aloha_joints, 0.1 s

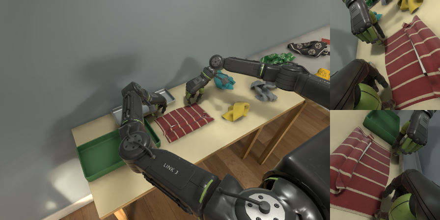R joints 71 19 -77 48 107 -62 -64, 601 -75 808, 0 4 -100, 17 99 4, 14, tips 15 26 124, 15 67 125, 7 44 74, -10 40 66, -21 39 59. L joints 72 22 -76 45 109 -65 -68, 611 117 817, 0 -3 -100, -18 98 -3, 14, tips 15 -26 125, 15 -67 125, 6 -44 74, -10 -40 66, -22 -39 60. Torso joints 382. Base. Camera 53 390 1515, 59 -32 -74, -50 -87 -2
[1.256, 0.386, -1.327, 0.793, 1.905, -1.131, -1.184, 0.14, 0.015, -0.026, 0.125, 0.015, -0.067, 0.125, 0.006, -0.044, 0.074, -0.010, -0.040, 0.066, -0.022, -0.039, 0.060, 1.235, 0.339, -1.337, 0.841, 1.873, -1.078, -1.114, 0.15, 0.015, 0.026, 0.124, 0.015, 0.067, 0.125, 0.007, 0.044, 0.074, -0.010, 0.040, 0.066, -0.021, 0.039, 0.059, 0.382, 0.000, 0.000, 0.000]

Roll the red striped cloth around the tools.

[1.237, 0.367, -1.320, 0.754, 1.904, -1.130, -1.217, 0.15, 0.015, -0.027, 0.125, 0.015, -0.067, 0.125, 0.006, -0.044, 0.074, -0.010, -0.040, 0.066, -0.022, -0.039, 0.060, 1.226, 0.332, -1.334, 0.825, 1.871, -1.074, -1.127, 0.15, 0.015, 0.026, 0.124, 0.015, 0.067, 0.125, 0.007, 0.043, 0.074, -0.010, 0.040, 0.066, -0.021, 0.039, 0.059, 0.382, 0.000, 0.000, 0.000]
